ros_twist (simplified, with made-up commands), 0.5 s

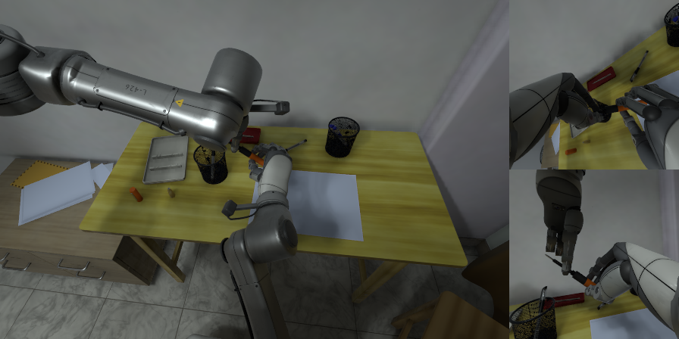R 608 -110 157, 70 50 -51, 71 -43 56, 9, tips 16 33 135, 25 59 135, 5 59 134, -12 69 132. L 606 -59 197, -15 14 -98, -96 -26 11, 0, tips 17 -42 135, 18 -61 135, 7 -49 68, -11 -42 63. Base. Camera 199 -199 627, 61 14 -78, 16 -99 -6

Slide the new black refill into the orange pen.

right_twist: {linear: {x: 0.000, y: 0.000, z: 0.000}, angular: {x: 0.00, y: 0.00, z: 0.00}}
right_gripper: {position: 0.000}
right_thumb: {thumb_x: 0.000, thumb_y: 0.000, thumb_z: 0.000}
right_index: {index_x: 0.000, index_y: 0.000, index_z: 0.000}
right_middle: {middle_x: 0.000, middle_y: 0.000, middle_z: 0.000}
right_ring: {ring_x: 0.000, ring_y: 0.000, ring_z: 0.000}
left_twist: {linear: {x: 0.000, y: 0.000, z: 0.000}, angular: {x: 0.00, y: 0.00, z: 0.00}}
left_gripper: {position: 0.010}
left_thumb: {thumb_x: -0.005, thumb_y: 0.022, thumb_z: 0.000}
left_index: {index_x: -0.004, index_y: -0.021, index_z: 0.000}
left_middle: {middle_x: 0.000, middle_y: -0.001, middle_z: 0.004}
left_ring: {ring_x: 0.000, ring_y: 0.000, ring_z: 0.008}
cmd_vel: {linear: {x: 0.000, y: 0.000}, angular: {z: 0.000}}
